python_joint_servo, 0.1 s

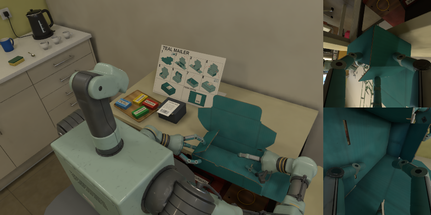R joints 36 28 -26 64 129 -97 -34, 539 -138 46, 4 90 -44, 37 40 84, 73, tips 0 -38 145, 40 24 146, -40 26 147. L joints 3 23 -27 129 52 -66 -43, 428 34 82, 58 -66 -47, 41 74 -53, 77, tips 0 49 146, 40 -23 149, -38 -21 144. Torso joints 398. Base. Camera -177 -408 951, 53 56 -63, 66 -74 -11
right.servo_j([0.621, 0.483, -0.453, 1.123, 2.256, -1.687, -0.598])
right.gripper.move(0.073)
right.move_thumb(0.000, -0.038, 0.145)
right.move_index(0.040, 0.024, 0.146)
right.move_middle(-0.040, 0.026, 0.147)
left.servo_j([0.061, 0.409, -0.476, 2.249, 0.908, -1.161, -0.750])
left.gripper.move(0.077)
left.move_thumb(0.000, 0.049, 0.146)
left.move_index(0.040, -0.023, 0.149)
left.move_middle(-0.038, -0.021, 0.144)
torso.move(0.398)
base.move(0.000, 0.000, 0.000)

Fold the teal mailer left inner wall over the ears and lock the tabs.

right.servo_j([0.618, 0.467, -0.454, 1.076, 2.255, -1.700, -0.628])
right.gripper.move(0.081)
right.move_thumb(0.000, -0.061, 0.146)
right.move_index(0.041, 0.024, 0.146)
right.move_middle(-0.032, 0.018, 0.146)
left.servo_j([0.315, 0.352, -0.617, 2.255, 1.045, -1.750, -0.333])
left.gripper.move(0.074)
left.move_index(0.038, -0.022, 0.149)
